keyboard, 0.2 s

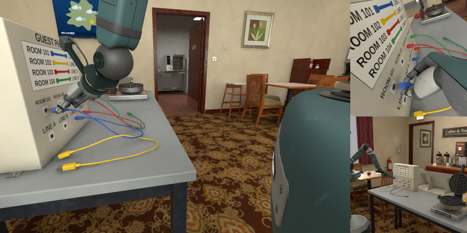R -315 100 437, -83 53 -16, -8 16 98, 0, tips 7 37 123, 16 59 125, 6 45 62. Base. Camera 1023, 0 28 96, 100 0 0

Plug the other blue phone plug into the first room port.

> a2
